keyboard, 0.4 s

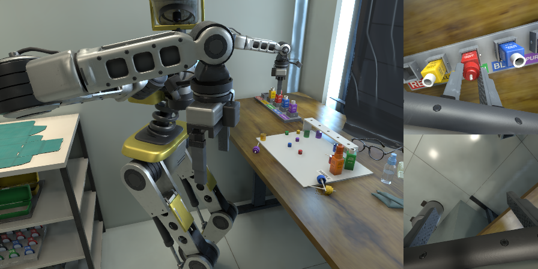R 12 282 471, 0 100 0, 38 0 92, 110. L 378 472 1446, -1 100 0, -24 0 -97, 24. Base. Camera 569, -2 44 90, 100 3 0

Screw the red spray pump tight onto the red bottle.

L> e47 x5
